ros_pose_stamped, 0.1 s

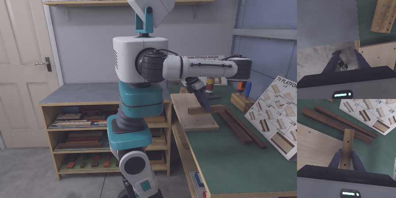R 399 -42 124, 44 -18 -88, -4 -98 18, 40. L 298 417 121, 0 0 -100, 97 -23 0, 60. Base. Camera -133 -859 542, 23 90 -36, 97 -25 -2
right_pose: {position: {x: 0.3992, y: -0.0417, z: 0.1237}, orientation: {x: 0.969, y: 0.003, z: 0.228, w: 0.092}}
right_gripper: {position: 0.0396}
left_pose: {position: {x: 0.2979, y: 0.4173, z: 0.1213}, orientation: {x: -0.785, y: -0.620, z: 0.001, w: 0.001}}
left_gripper: {position: 0.0602}
base: {forward: 0.0000, left: 0.0000, turn_left: 0.000}

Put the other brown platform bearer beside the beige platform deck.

right_pose: {position: {x: 0.3990, y: -0.0415, z: 0.1244}, orientation: {x: 0.969, y: 0.003, z: 0.229, w: 0.093}}
right_gripper: {position: 0.0298}
left_pose: {position: {x: 0.2976, y: 0.4174, z: 0.1216}, orientation: {x: -0.785, y: -0.620, z: 0.000, w: 0.000}}
base: {forward: 0.0000, left: 0.0000, turn_left: -0.089}
